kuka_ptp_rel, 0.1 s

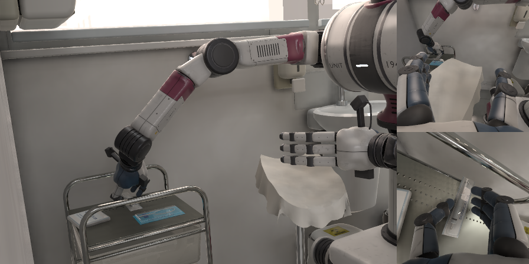R joints 114 6 7 48 122 61 1, 723 -427 715, -3 -66 -75, -86 -37 36, 33, tips 0 -26 145, 23 24 146, 0 24 146, -23 24 146. L joints 121 63 42 129 39 -32 -69, 446 70 899, 9 -99 -7, -99 -8 -6, 126, tips 0 76 145, 23 -74 147, 0 -74 147, -23 -74 147. Torso joints 109. Camera 998 716 1092, -41 -90 -18, -90 42 -8

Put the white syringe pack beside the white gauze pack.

R: GRIP(33.0)
